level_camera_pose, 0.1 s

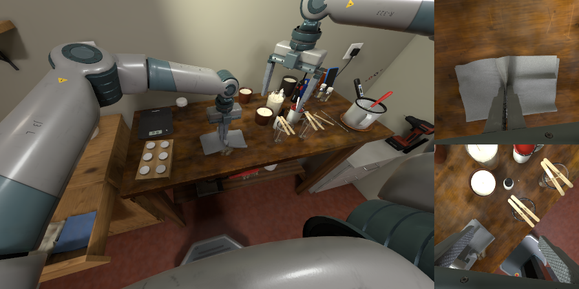R 230 302 459, 0 100 0, 70 0 -71, 128. L 26 497 449, 0 100 0, 96 0 27, 4. Base. Head -14 50. Camera 676, 0 77 63, 100 0 0
R558575365500600500570500429128 L506624362500600500596500527004 B500500500 E500500

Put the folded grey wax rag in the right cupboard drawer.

L506619362500600500596500527006
